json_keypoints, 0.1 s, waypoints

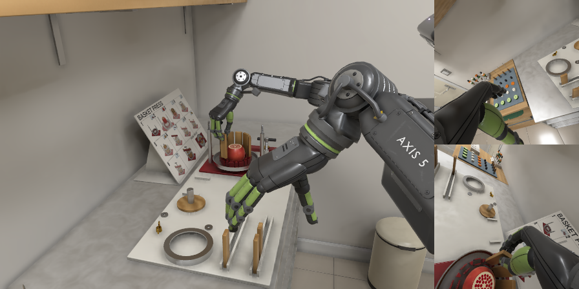R 546 -487 163, 0 -1 -100, 75 66 -1, 5, tips 15 37 124, 24 56 126, 7 58 125, -10 43 56, -22 42 51. L 405 247 318, 0 -1 -100, -100 -1 0, 96, tips 15 12 123, 21 -106 124, 4 -106 125, -13 -107 122, -28 -104 102. Base. Camera 436 693 626, 10 -92 -39, -99 -10 -4
{"right": {"points": [546.3, -485.5, 282.9, 536.8, -495.0, 163.0, 555.5, -478.6, 162.8], "thumb": [15.3, 37.2, 124.4], "index": [24.2, 56.4, 125.5], "middle": [6.8, 57.6, 124.8], "ring": [-10.1, 43.2, 55.8], "little": [-22.0, 42.2, 50.8]}, "left": {"points": [405.2, 247.5, 438.0, 346.7, 246.1, 318.2, 462.7, 247.2, 317.7], "thumb": [15.1, 12.0, 123.1], "index": [21.1, -105.6, 124.2], "middle": [4.0, -106.2, 125.3], "ring": [-12.5, -106.9, 121.5], "little": [-28.1, -104.4, 102.2]}, "base": [0.0, 0.0, 0.000]}

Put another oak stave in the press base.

{"right": {"points": [545.3, -489.5, 282.9, 538.7, -495.3, 162.8, 554.0, -482.3, 163.0], "thumb": [18.5, 54.5, 118.2], "index": [22.0, 47.2, 122.6], "middle": [5.3, 50.6, 121.3], "ring": [-10.2, 43.4, 55.7], "little": [-21.7, 42.2, 50.7]}, "left": {"points": [404.8, 247.3, 437.9, 346.6, 247.3, 318.0, 462.6, 247.2, 317.8]}, "base": [0.1, 0.2, 0.000]}
